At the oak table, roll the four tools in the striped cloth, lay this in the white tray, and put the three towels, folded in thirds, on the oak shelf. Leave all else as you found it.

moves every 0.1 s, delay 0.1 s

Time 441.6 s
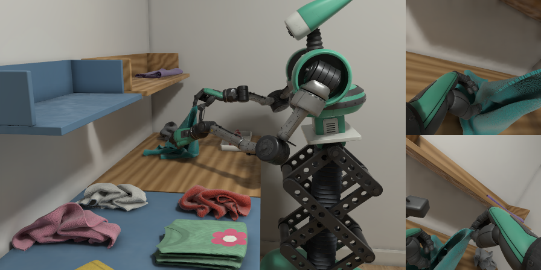C514 R492575682430570512433429523000t511545622i518554625m501552624r490543556l478541551e596576736 L475610671494556583600500507031t515476625i524430625m506429626r490460566l478461560e561595571

L501508514e499499512
L500508514
L499508512
L499505509
L499503505
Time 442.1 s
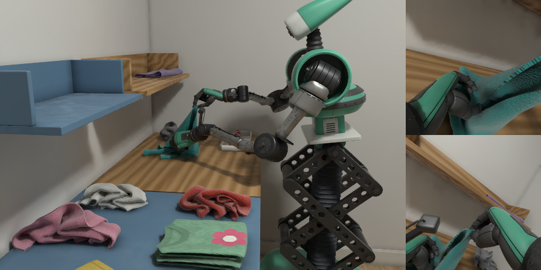C514 R492575682430570512433429523000t511545622i518554625m501552624r490543556l478541551e596576736 L475615679494556583600500507031t515476625i524430625m506429626r490460566l478461560e560594577

hold
hold
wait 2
L501499498
L501498496
L501496493
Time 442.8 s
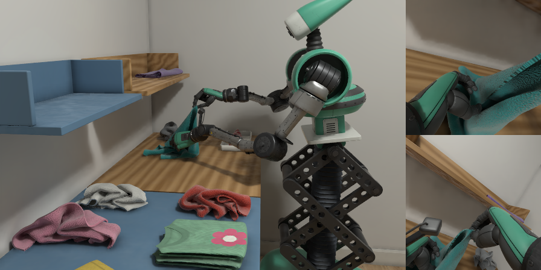C514 R492575682430570512433429523000t511545622i518554625m501552624r490543556l478541551e596576736 L475615680494556583600500507031t515476625i524430625m506429626r490460566l478461560e560594578

L501495489
L502493486
L504493485
L506494487
L507496489
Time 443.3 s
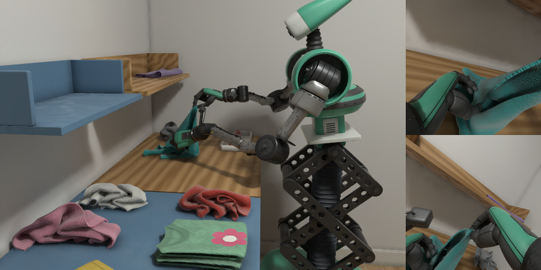C514 R492575682430570512433429523000t511545622i518554625m501552624r490543556l478541551e596576736 L476612674494556583600500508031t515476625i524430625m506429626r490460566l478461560e561595573

L506497493
L504498496
hold
hold
hold
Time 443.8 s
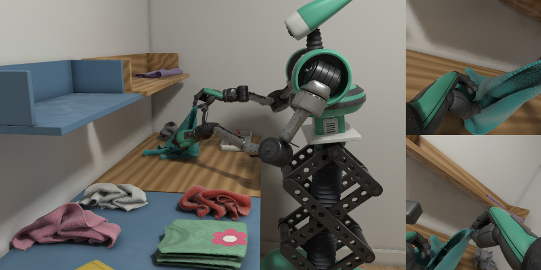C514 R492575682430570512433429523000t511545622i518554625m501552624r490543556l478541551e596576736 L478611670494556583600500507031t515476625i524430625m506429626r490460566l478461560e563596569

hold
hold
hold
hold
L499501504
L498503508
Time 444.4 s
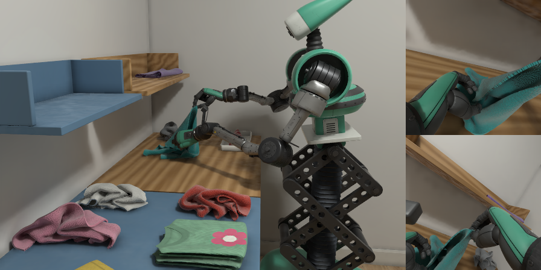C514 R492575682430570512433429523000t511545622i518554625m501552624r490543556l478541551e596576736 L478611670494556583600500507031t515476625i524430625m506429626r490460566l478461560e563596569

L497503511
L497503512
L496504512
L495504512
L495504510
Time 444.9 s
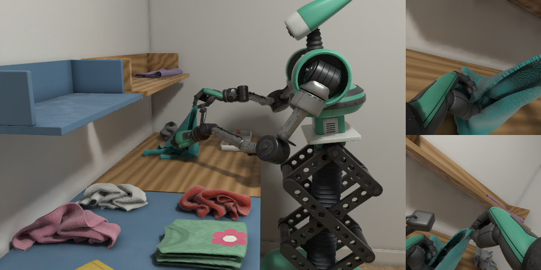C514 R492575682430570512433429523000t511545622i518554625m501552624r490543556l478541551e596576736 L476613676494556583600500507031t515476625i524430625m506429626r490460566l478461560e561595574

L496504508
L497502504
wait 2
L500500500
hold
Lt500496500i500501501m500503500
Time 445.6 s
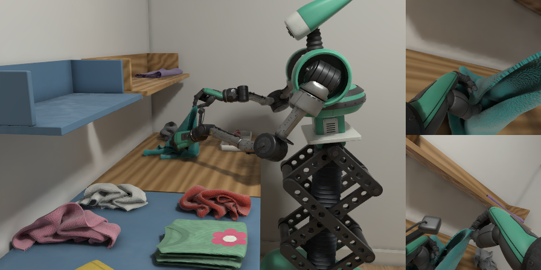C514 R492575682430570512433429523000t511545622i518554625m501552624r490543556l478541551e596576736 L475615679494556583600500507031t515476625i524430625m506429626r490460566l478461560e560594578

Lt500494500i500503501m500506500
Lt500494499i500504500
Lt500494500i500506500m500506500
Li500506500m500506500
Lt500497500i500506500m500506500
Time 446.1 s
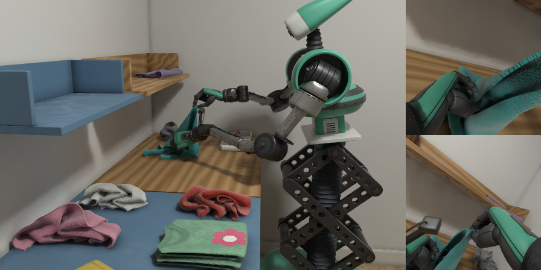C514 R492575682430570512433429523000t511545622i518554625m501552624r490543556l478541551e596576736 L475615679494556583600500507020t515470624i524434626m506436626r490460566l478461560e560594578

Lt499495500i500506500m500506500
Lt499495500i500506500m500506500
Lt500495500i500506500m500506500
Lt500495500i500507500m500506500
Lt500495499i500507499m500506499
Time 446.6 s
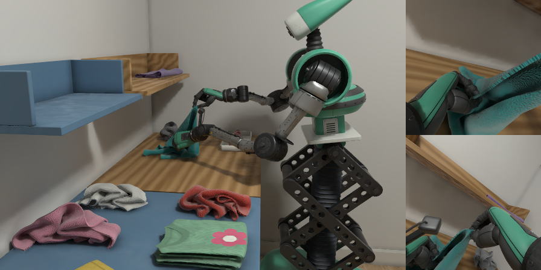C514 R492575682430570512433429523000t511545622i518554625m501552624r490543556l478541551e596576736 L475615679494556583600500507003t515463625i524444626m506446626r490460566l478461560e560594578

Lt500494499i500508498m500507499
Lt500493499i499505498m500503498
Lt502482494i497508497m499508495r500500498l500500498
Lt504469487i495514494m498515491r500500497l501500497
Lt506461480i494519491m498520488
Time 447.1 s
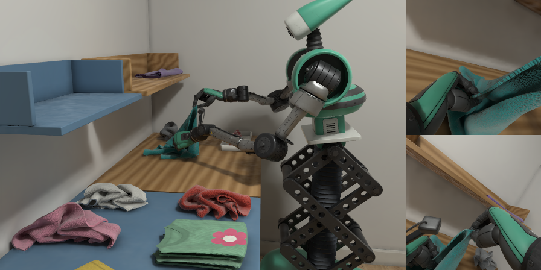C514 R492575682430570512433429523000t511545622i518554625m501552624r490543556l478541551e596576736 L475615679494556583600500507000t514462625i524448626m507447626r490460565l478461559e560594578

Lr500500497l501499497
L501500501r500500497
L501500502r500500497l500500498
L501501503t507464481r500500497l500500498
Ll500500498
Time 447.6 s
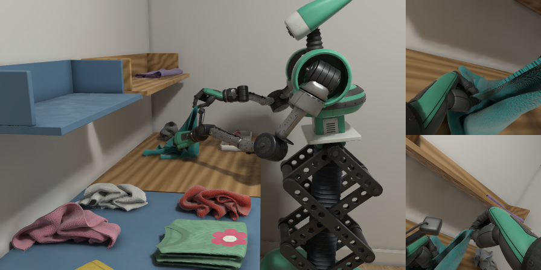C514 R492575682430570512433429523000t511545622i518554625m501552624r490543556l478541551e596576736 L475615680494556583600500507000t513460625i524450625m506448626r490460561l479460555e560594579

L501500501i494517492r500499497l500499498
L501500501l500499498
Ll500499498
Lr499499498
Li494517492l500499499
Lr499499499
L500499499r500498499
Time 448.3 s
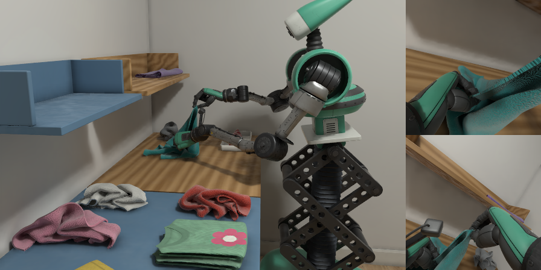C514 R492575682430570512433429523000t511545622i518554625m501552624r490543556l478541551e596576736 L475615680494556583600500507000t513460625i524450625m506448626r490459556l478458551e560594579

R500499500501499500500 L500498497499500501500
R499499501501498500500 L500496492498501502500e496499490
R497499502501495501500 L500492483496503504500
R496500503501493501500 L499488475493504506500
R496499503501491501500 L500485471491505508500
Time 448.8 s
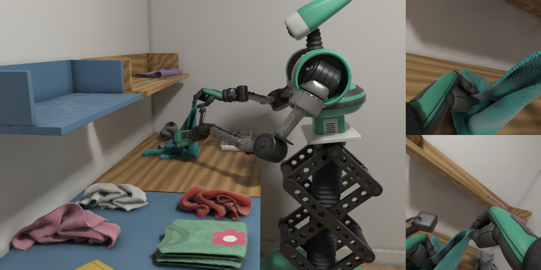C514 R491575683429570510432429519000t511545622i518554625m501552624r490543556l478541551e597575737 L475613675493559580600505505000t513460625i524451625m506448626r490457556l478458551e559594575

R496498503502491501500 L500482470491505509500
R497498502502492501500 L501481472490504511500
R497497501502493501500 L502480476489504512500
R497496500501494501500 L503480479489504512500
R497495500501495501500 L503480481489504512500
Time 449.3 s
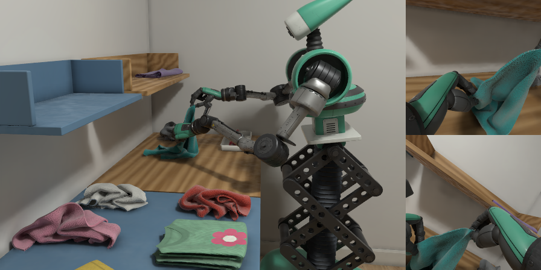C514 R489574683427569502432427507000t511545622i518554625m501552624r490543556l478541551e600569742 L475604661486571569597524495000t513460625i524451625m506448626r490457556l478458551e557592560

R497495500501495501500 L503480482490503512500e495490478
R498495500502494501500 L503479481490503512500e495489478
R498495499502494501500 L503479481489503512500
R498494498501495501500 L504478482489503513500
R497491497501495501500 L504475482491502513500
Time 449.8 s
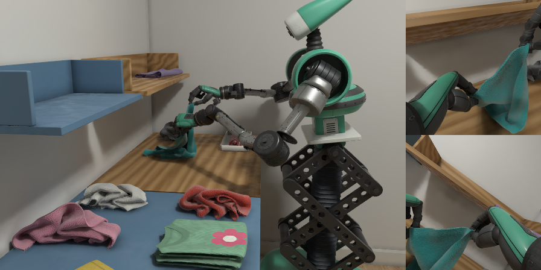C514 R488572683426568497432426498000t511545622i518554625m501552624r490543556l478541551e601566744 L477594650472579555589543483000t512460625i524451625m506448626r490457556l478458551e555587549

R497489495501495501500 L503472482492501514500
R497488493501495500500 L503470482492501515500
R497486492500495500500 L504469482492500515500
R497485492500496500500 L504468483493499515500
R497484492500496500500 L503468483494499514500
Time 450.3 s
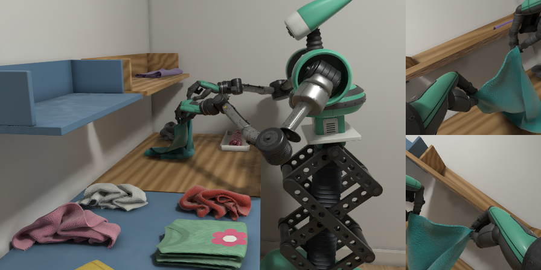C514 R486565680426567491433426492000t511545622i518554625m501552624r490543556l478541551e599563745 L478578640452576543575561475000t512460625i524451625m506448626r490457556l478458551e556583540

R498482491500496500500e491492501 L502467484495499512500e497487485
R498480491500497500500e490491501 L501466485495500510500
R499477490e488493499 L500464487497500507500
R499474490e486494497 L499463488498499504500
R499473490e485494497 L498462488499498503500
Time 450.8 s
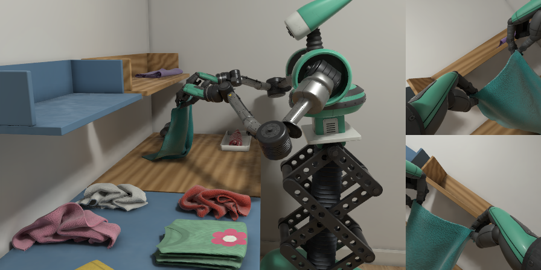C514 R485556675427567488434426489000t511545622i518554625m501552624r490543556l478541551e594560745 L478562633439570537563571470000t512460625i524451625m506448626r490457556l478458551e554576533

R499473490 L498462488499499503500
R499472490 L498463489499499503500
R499470490 L498462490499499503500
R499467492500499500500 L499461492
R500464493 L499460492
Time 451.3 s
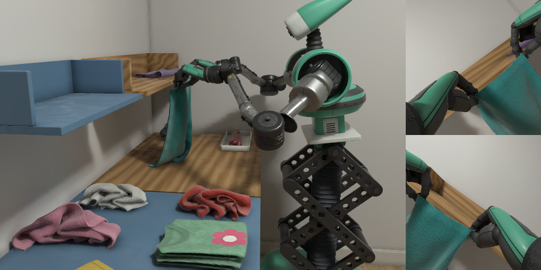C514 R484540670427567488434426489000t511545622i518554625m501552624r490543556l478541551e585557742 L477541626434567534560574470000t512460625i524451625m506448626r490457556l478458551e549568531

R500462494 L499461493
R500462494e481483494 L499461494
R500464494e483483494 L499464495
R500468495e485485493 L499468495
R500476497e489489494 L500476497
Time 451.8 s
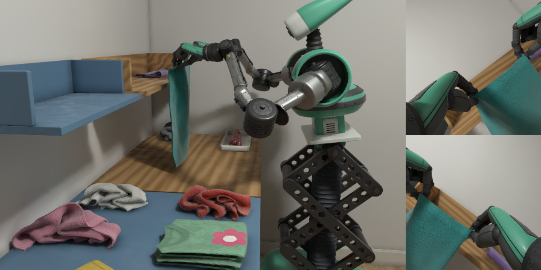C514 R484521667427567488434426489000t511545622i518554625m501552624r490543556l478541551e576550739 L477521623434567534560574470000t512460625i524451625m506448626r490457556l478458551e543559532

R500487498e494494497 L501486498
R500494499 L500494499
hold
hold
hold
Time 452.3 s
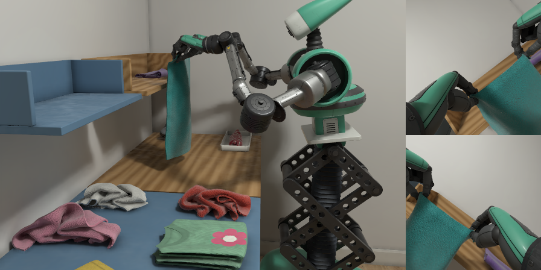C514 R483516666427567488434426489000t511545622i518554625m501552624r490543556l478541551e572546737 L477516622434567534560574470000t512460625i524451625m506448626r490457556l478458551e541555533

hold
hold
hold
hold
hold
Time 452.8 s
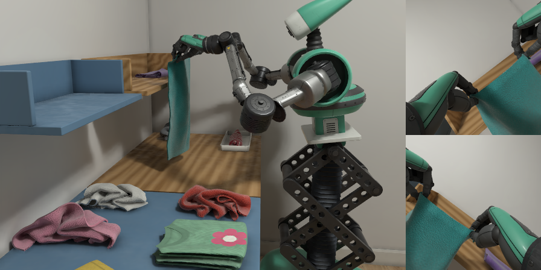C514 R483516666427567488434426489000t511545622i518554625m501552624r490543556l478541551e573546737 L477516622434567534560574470000t512460625i524451625m506448626r490457556l478458551e541555533

hold
hold
hold
hold
hold
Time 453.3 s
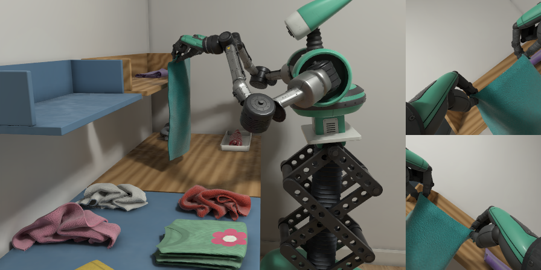C514 R483516666427567488434426489000t511545622i518554625m501552624r490543556l478541551e573546737 L477516622434567534560574470000t512460625i524451625m506448626r490457556l478458551e541555533

hold
hold
hold
hold
hold
